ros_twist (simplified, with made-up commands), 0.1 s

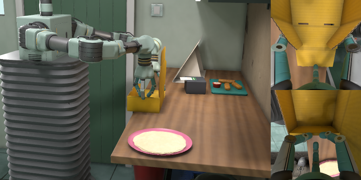R 553 -128 89, 0 8 -100, 88 -48 -3, 26, tips 0 -20 145, 18 9 145, -20 11 146. L 541 180 36, 2 -29 -96, -84 -52 13, 142, tips 0 79 147, 70 -41 147, -73 -43 145. Base. Camera 808 -1656 558, -18 94 -28, 98 20 2

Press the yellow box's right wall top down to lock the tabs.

right_twist: {linear: {x: 0.002, y: 0.005, z: -0.001}, angular: {x: 0.00, y: 0.00, z: 0.00}}
right_gripper: {position: 0.048}
right_thumb: {thumb_x: 0.000, thumb_y: 0.000, thumb_z: 0.000}
right_index: {index_x: 0.000, index_y: 0.000, index_z: 0.000}
right_middle: {middle_x: 0.000, middle_y: 0.000, middle_z: 0.000}
left_twist: {linear: {x: 0.000, y: -0.010, z: 0.041}, angular: {x: 0.02, y: 0.05, z: -0.05}}
left_gripper: {position: 0.074}
left_thumb: {thumb_x: 0.000, thumb_y: -0.125, thumb_z: 0.004}
left_index: {index_x: -0.155, index_y: 0.091, index_z: -0.013}
left_middle: {middle_x: 0.152, middle_y: 0.086, middle_z: -0.013}
cmd_vel: {linear: {x: 0.000, y: 0.000}, angular: {z: 0.00}}
